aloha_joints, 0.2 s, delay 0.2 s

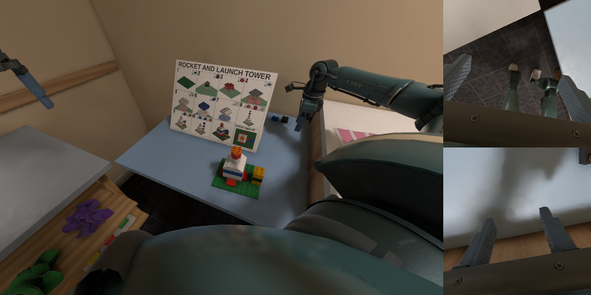R joints 73 89 -76 85 -89 88 -39, 374 -573 876, 0 2 -100, 58 -81 -2, 56. L joints 113 28 -94 61 -76 106 -145, 559 208 1086, 0 1 -100, 0 -100 -1, 110. Torso joints 323. Base. Head -30 46. Camera 99 -40 1253, 60 -35 -72, -50 -87 0
[1.972, 0.482, -1.639, 1.066, -1.318, 1.847, -2.535, 1.00, 1.280, 1.549, -1.319, 1.490, -1.557, 1.536, -0.680, 0.51, 0.323, 0.000, 0.000, 0.000, -0.524, 0.799]

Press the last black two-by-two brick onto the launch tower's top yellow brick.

[1.969, 0.484, -1.640, 1.070, -1.319, 1.844, -2.533, 1.00, 1.377, 1.183, -1.346, 0.847, -1.650, 1.560, -0.953, 0.49, 0.325, 0.000, 0.000, 0.000, -0.524, 0.799]
